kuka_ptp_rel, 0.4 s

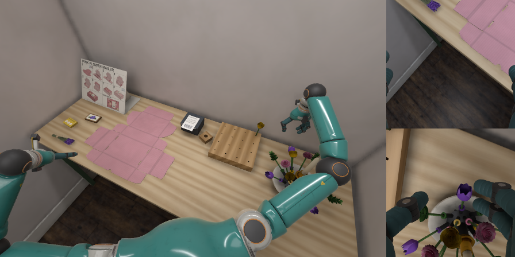R joints 135 102 -91 67 98 -107 96, 470 -597 222, 3 -5 -100, -23 -97 4, 50, tips 0 -34 146, 12 33 147, -12 33 147. L joints 36 97 41 114 -99 107 -63, 457 465 302, 60 23 -77, 8 -97 -23, 126, tips 0 75 145, 12 -74 147, -12 -74 147. Torso joints 369. Base. Camera 0 -37 898, 64 -9 -76, -16 -99 -2

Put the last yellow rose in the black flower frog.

R: PTP_REL {A1 -2.25, A2 -14.44, A3 2.72, A4 -12.03, A5 1.85, A6 -1.21, A7 -22.53}
R: GRIP(49.7)
